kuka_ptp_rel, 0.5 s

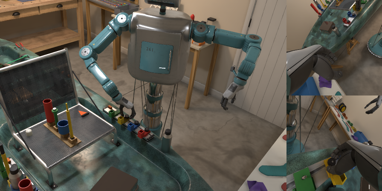R joints 44 40 -77 92 83 -47 -53, 360 -110 30, 0 0 -100, -2 100 0, 34, tips 15 23 124, 24 71 126, 6 71 125. L joints 54 88 -58 104 96 -68 -26, 364 459 247, -24 20 -95, -73 61 31, 40, tips 15 -19 124, 24 -74 125, 6 -74 126. Torso joints 468. Base. Camera 1637 217 1066, -82 -15 -55, -22 97 6

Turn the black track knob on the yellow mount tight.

R: PTP_REL {A1 -0.02, A2 -0.12, A3 0.07, A4 -0.19, A5 0.03, A6 -0.06, A7 -0.11}
R: GRIP(23.3)
R: SET_thumb({thumb_x -0.2, thumb_y 3.7, thumb_z 0.0})
R: SET_index({index_x 0.0, index_y -7.1, index_z -1.0})
R: SET_middle({middle_x -0.3, middle_y -5.1, middle_z 0.1})
L: PTP_REL {A1 0.00, A2 -0.03, A3 -0.01, A4 -0.07, A5 0.01, A6 -0.01, A7 -0.05}
L: GRIP(39.7)
